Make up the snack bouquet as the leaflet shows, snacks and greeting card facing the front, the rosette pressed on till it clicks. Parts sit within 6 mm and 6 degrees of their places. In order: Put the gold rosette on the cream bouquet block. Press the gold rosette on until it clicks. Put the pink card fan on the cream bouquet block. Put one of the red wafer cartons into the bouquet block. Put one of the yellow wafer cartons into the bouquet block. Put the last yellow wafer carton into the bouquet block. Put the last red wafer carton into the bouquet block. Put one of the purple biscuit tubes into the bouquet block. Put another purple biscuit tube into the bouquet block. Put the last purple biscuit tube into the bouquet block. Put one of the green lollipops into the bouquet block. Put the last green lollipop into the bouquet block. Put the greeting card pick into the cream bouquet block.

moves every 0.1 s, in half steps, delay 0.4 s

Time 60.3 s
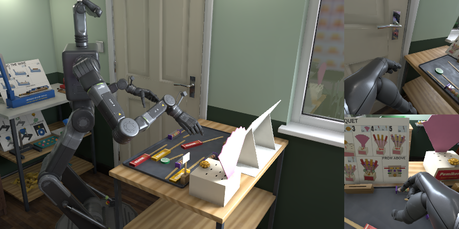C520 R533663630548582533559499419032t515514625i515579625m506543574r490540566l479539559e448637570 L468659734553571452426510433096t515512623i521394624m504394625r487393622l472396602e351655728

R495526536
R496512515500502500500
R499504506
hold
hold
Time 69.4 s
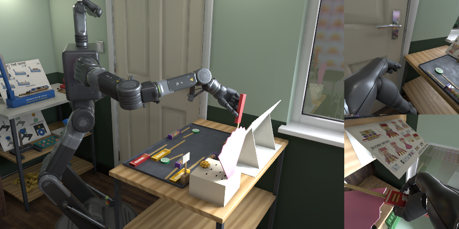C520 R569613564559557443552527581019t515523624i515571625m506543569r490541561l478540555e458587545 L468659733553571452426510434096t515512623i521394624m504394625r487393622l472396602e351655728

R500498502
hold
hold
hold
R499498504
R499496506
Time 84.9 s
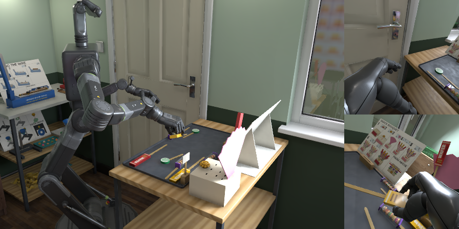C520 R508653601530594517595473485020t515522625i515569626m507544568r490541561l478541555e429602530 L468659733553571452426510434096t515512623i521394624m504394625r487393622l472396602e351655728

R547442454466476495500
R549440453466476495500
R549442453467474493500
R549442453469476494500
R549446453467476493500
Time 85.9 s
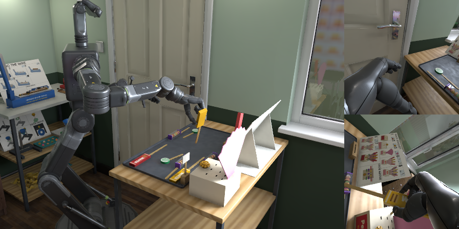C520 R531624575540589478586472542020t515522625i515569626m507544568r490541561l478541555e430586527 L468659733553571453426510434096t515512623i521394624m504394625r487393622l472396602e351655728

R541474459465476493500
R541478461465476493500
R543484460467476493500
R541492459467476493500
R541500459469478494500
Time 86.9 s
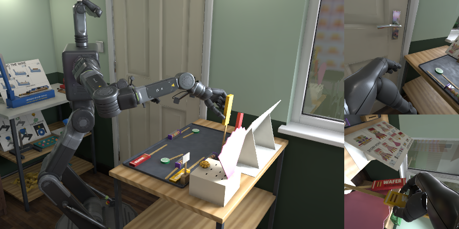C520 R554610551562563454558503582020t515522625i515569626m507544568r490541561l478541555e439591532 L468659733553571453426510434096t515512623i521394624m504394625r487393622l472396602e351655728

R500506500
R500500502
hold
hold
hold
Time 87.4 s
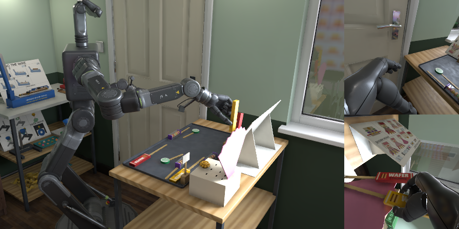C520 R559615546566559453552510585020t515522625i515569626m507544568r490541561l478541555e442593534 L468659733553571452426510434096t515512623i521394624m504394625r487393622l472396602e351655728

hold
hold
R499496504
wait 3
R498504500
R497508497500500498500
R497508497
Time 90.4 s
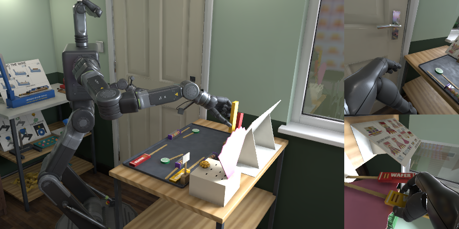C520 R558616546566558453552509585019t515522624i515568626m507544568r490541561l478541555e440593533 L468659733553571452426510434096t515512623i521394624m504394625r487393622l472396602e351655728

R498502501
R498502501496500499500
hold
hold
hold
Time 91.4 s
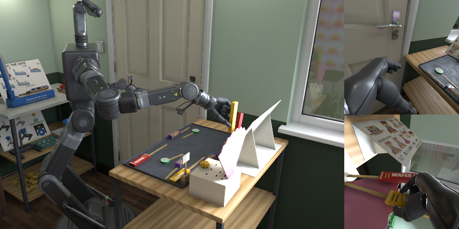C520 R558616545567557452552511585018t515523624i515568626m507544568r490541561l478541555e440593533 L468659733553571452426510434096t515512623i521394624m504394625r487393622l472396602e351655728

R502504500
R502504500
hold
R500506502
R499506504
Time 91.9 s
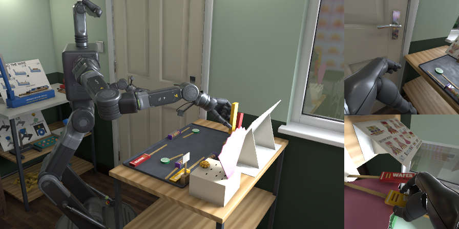C520 R558618545567557452552510585018t515523624i515567626m507544568r490541561l478541555e440593533 L468659733553571452426510434096t515512623i521394624m504394625r487393622l472396602e351655728

R499504504
R500500502
hold
hold
hold
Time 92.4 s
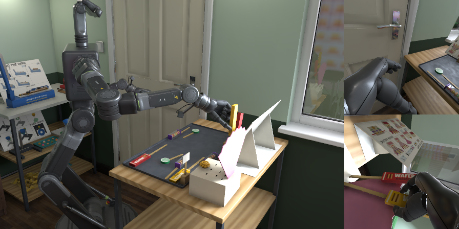C520 R558619545567557452552510585018t515523624i515568626m507544568r490541561l478541555e440594533 L468659733553571452426510434096t515512623i521394624m504394625r487393622l472396602e351655728

R500500502
R500506502498500500500
R500510502
R500510502
hold
hold
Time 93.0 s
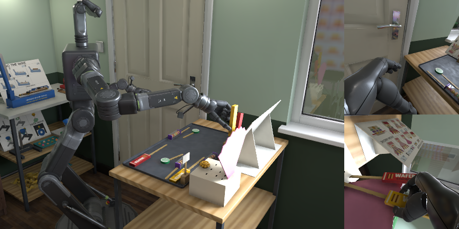C520 R558620545567557452552510585020t515522624i515569626m507544568r490541561l478541555e440594533 L468659733553571452426510434096t515512623i521394624m504394625r487393622l472396602e351655728

R500498502
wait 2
R500504502
R500510502
R498520500
R498526500
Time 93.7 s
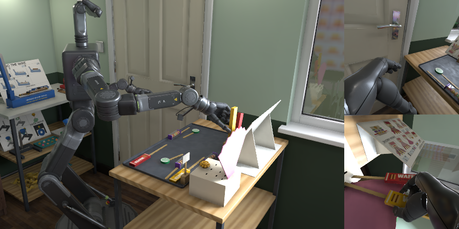C520 R558622545567556452552511585020t515522624i515569626m507544568r490541561l478541555e439594533 L468659733553571452426510434096t515512623i521394624m504394625r487393622l472396602e351655728

R498530500
R500526500
R500516500
R500510502t500504500i501495499
Rt500501500i500498500
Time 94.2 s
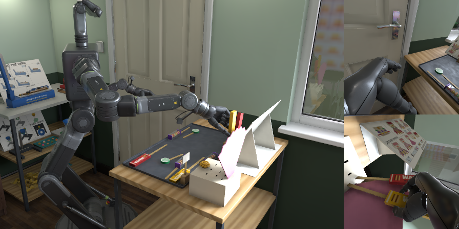C520 R557627544567556452552511585020t515522624i515569626m507544568r490541561l478541555e439595533 L468659733553571452426510434096t515512623i521394624m504394625r487393622l472396602e351655728

Rt500499500i500501500
Ri500502500
Rt500499500i500502500
Rt500498500i500502500
Rt500495500i500506500m500500501r500500501l500500501
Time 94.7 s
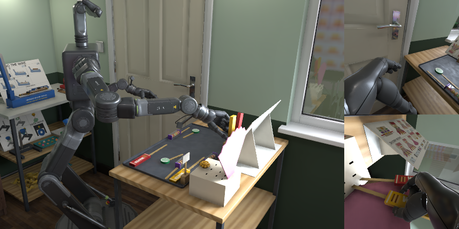C520 R557630544567556452552511585021t515521625i515569626m507544568r490541561l478541555e438596533 L468659733553571452426510434096t515512623i521394624m504394625r487393622l472396602e351655728

Ri500507499m500499503r500500502l500499502
Rt500498500i500505499m500499504r500499503l501499503
Rm500500504r500499503l501499503
Ri501500500r500500502l500500502
Ri500499500m500500502r500500502l500500501
Rl500500501
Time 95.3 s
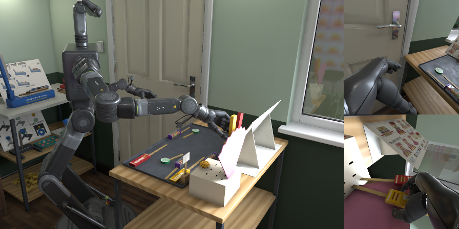C520 R557630544567556452552511585029t515516625i515577626m507544570r490541562l478540556e438596533 L468659733553571452426510434096t515512623i521394624m504394625r487393622l472396602e351655728

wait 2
R494492507
R484486513
R474480522502502499500
R468480529506506500500t500498500i500503500
R466490537512510501500
R469502540518516503500
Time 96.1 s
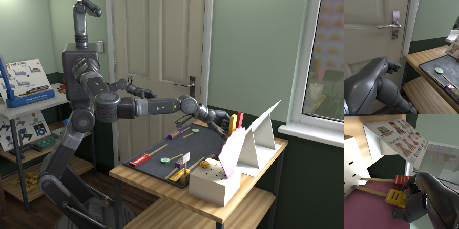C520 R557630544567556452552511585029t515516625i515577625m507543574r490540566l478539560e438596533 L468659733553571452426510434096t515512623i521394624m504394625r487393622l472396602e351655728

R475518541524520502500
R479528540529524501500e496504499
R482534539531526502500
R482534539532528502500
R480534538532526502500
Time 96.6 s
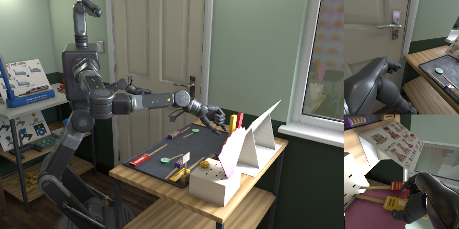C520 R549627551564560452557504582032t515515625i515579625m507543574r490540566l478539560e433592529 L468659733553571452426510434096t515512623i521394624m504394625r487393622l472396602e351655728

R480532536532526502500
R480532536532526502500
R479532534532526502500
R479532532531528502500
R477532531531528502500
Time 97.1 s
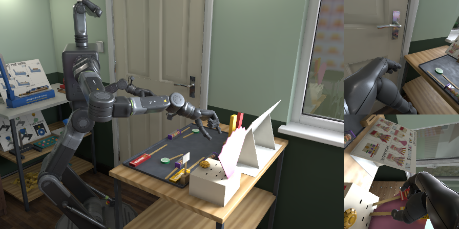C520 R544636561553573457574485565032t515515625i515580625m507543574r490540566l478539560e432595530 L468659733553571452426510434096t515512623i521394624m504394625r487393622l472396602e351655728

R476534531531526502500
R474534530531526502500
R474536530532526504500
R472538530532526504500
R472540528530526504500
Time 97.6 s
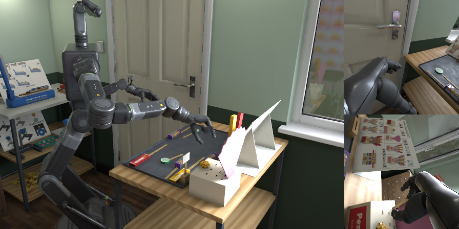C520 R538645569543585468587471540032t515515625i515580625m507543574r490540566l478539560e432603532 L468659733553571453426510434096t515512623i521394624m504394625r487393622l472396602e351655728

R470542529531526502500
R470542527531526502500
R469544525532526504500
R470542521532526504500
R471538515530526504500
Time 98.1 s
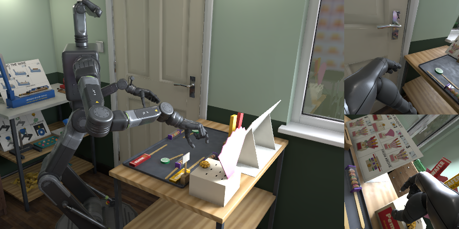C520 R530655577535592484594466510032t515514625i515580625m507543574r490540566l478539560e428612534 L468659733553571452426510434096t515512623i521394624m504394625r487393622l472396602e351655728

R473536510530526504500
R474532504532526504500e468526510
R478528498532524504500e469518507
R479526493532524504500e467516506
R483526485532526504500e467518506
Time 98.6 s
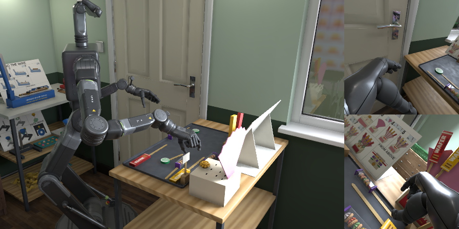C520 R522666583532595503593470479032t515514625i515580625m507543574r490540566l478539560e422624539 L468659733553571452426510434096t515512623i521394624m504394625r487393622l472396602e351655728

R486524482532526504500
R489522479528522503500
R491522479526520503500
R494518482520516503500
R499512489512510501500
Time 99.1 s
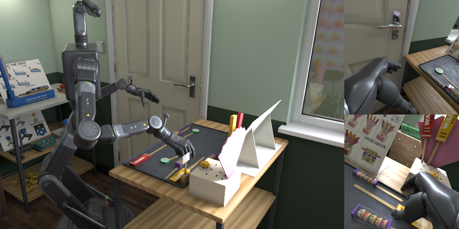C520 R516674583532592523586483452032t515514625i515580625m507543574r490540566l478539560e413629541 L468659733553571452426510434096t515512623i521394624m504394625r487393622l472396602e351655728

R501504494504504501500
R500502500502502500500
hold
R501498502
hold
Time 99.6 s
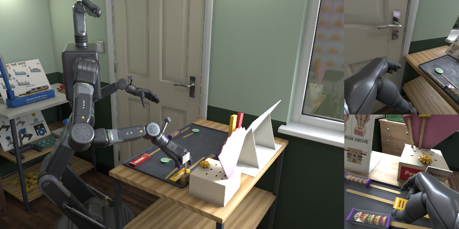C520 R514678578535586536577496437032t515514625i515580625m507543574r490540566l478539560e407632542 L468659733553571452426510434096t515512623i521394624m504394625r487393622l472396602e351655728

hold
hold
R504500501
hold
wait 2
R500506502
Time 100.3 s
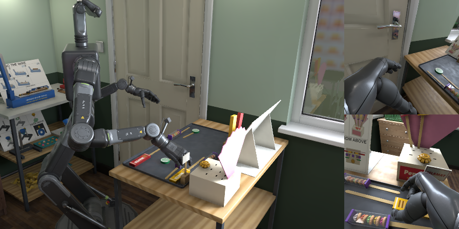C520 R514679578535586537577496436032t515514625i515580625m507543574r490540566l478539560e407632542 L468659733553571452426510434096t515512623i521394624m504394625r487393622l472396602e351655728

R498516500500498502500
R495530495
R496538493
R496540493
R499534496
R499524496
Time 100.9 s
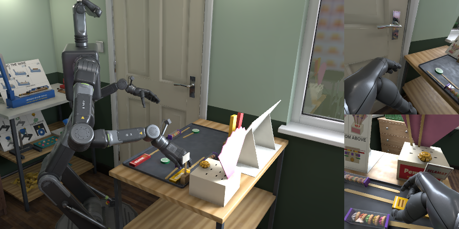C520 R514681577534586537577497436032t515514625i515580625m507543574r490540566l478539560e407633543 L468659733553571452426510434096t515512623i521394624m504394625r487393622l472396602e351655728

R500514498
hold
hold
R502504500498500501500
Rt499503500i500497500
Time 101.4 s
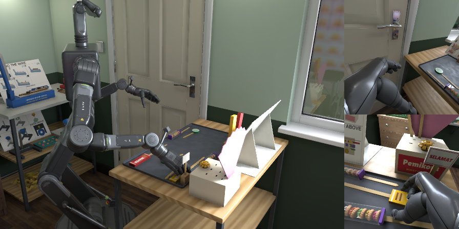C520 R513689576534586537577497437032t515514625i515580625m507543574r490540566l478539560e405635545 L468659733553571452426510434096t515512623i521394624m504394625r487393622l472396602e351655728

Rt499506500i500495500
R501504502i500495500
Ri500495500
Rt498505499i500495500
Rt498505499i500495500
Rt498505500i500495500
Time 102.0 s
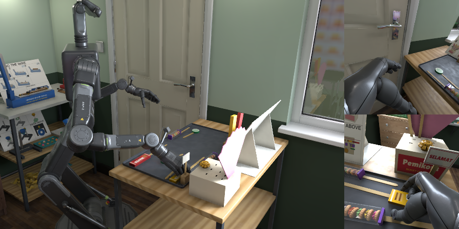C520 R513689575533587537577497437031t516514625i515577625m507543574r490540566l478539560e405635545 L468659733553571452426510434096t515512623i521394624m504394625r487393622l472396602e352655728

Rt498504500i500495500
Rt498505500i500494500
Rt498503499i500497499
Rt499507498i501494498m500500498r500501498l501500498
Rt499507499m500500497r500500497
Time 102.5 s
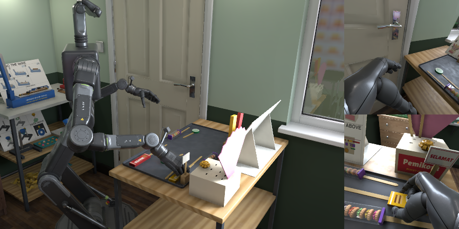C520 R513689576533587537577497437022t517519624i515570626m507543574r490540566l478539560e405635545 L468659733553571452426510434096t515512623i521394624m504394625r487393622l472396602e352655728

Ri501494499m500500497r500500497l501500497
R500498500m500500497r500500497
R500492502t498507499m500500497r500500497l500500498e500492494
R497476505t498507499m500500497l500500498e499488489
R494462509t499505499i500496499m500500497r500501498l500501498e495484486
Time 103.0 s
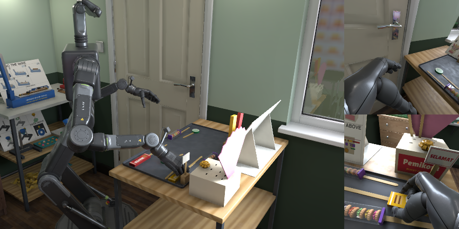C520 R513690576533587537577497437021t517520624i515567625m507543572r490540564l479539558e405635545 L468659733553571452426510434096t515512623i521394624m504394625r487393622l472396602e352655728

R491452512t501505499m500500499e494482484
R489446512e496480483
R491456510i501495499r500501500e498482485
R496468507e499488489
R499484506e501492494
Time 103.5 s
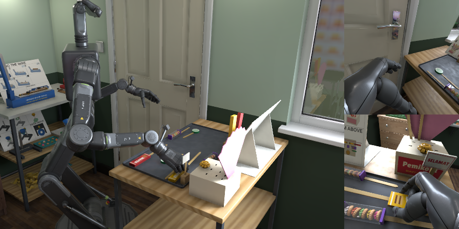C520 R512686576534587536577497437020t515521624i515568625m507544568r490540560l479540555e405633543 L468659733553571452426510434096t515512623i521394624m504394625r487393622l472396602e351655728

hold
hold
hold
R503488503496498499500
R505474503490496499500
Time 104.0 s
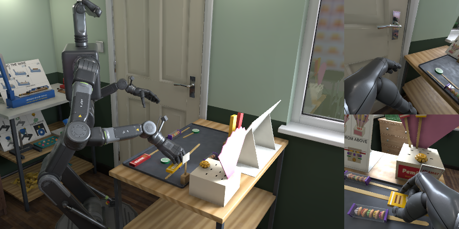C520 R510676578534587536577497437020t516521624i515568625m507543567r490541560l479541554e404630540 L468659733553571452426510434096t515512623i521394624m504394625r487393622l472396602e351655728

R507454506482492499500
R508438508475488500500
R510422509469486500500
R512416509467482502500e551446472
R515412506466480504500e554434468
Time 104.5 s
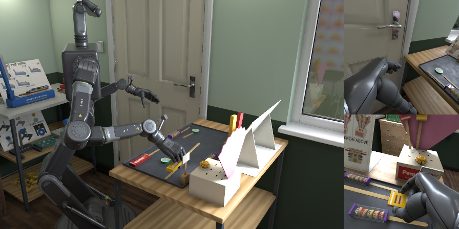C520 R510674578534588534578495438020t516521624i515568625m507543567r490541560l479541554e405629539 L468659733553571453426510434096t515512623i521394624m504394625r487393622l472396602e351655728

R518414503467476502500
R522414495468474502500
R525418490472472503500
R532418481475470502500
R538420475477468502500
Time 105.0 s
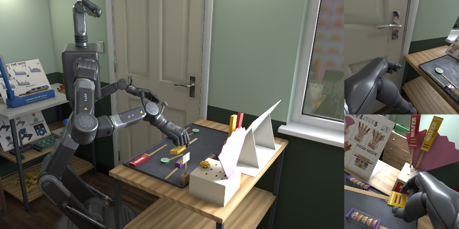C520 R512656579529594515586481452020t516521624i515568625m507543567r490541560l479541554e415618533 L468659733553571452426510434096t515512623i521394624m504394625r487393622l472396602e351655728

R542424465479468501500
R548428459480466499500t501505499i500495499l500500501e503434488
R551432453480466497500e501456494
R553436447479466493500e497468495
R549442445480466491500e500476498
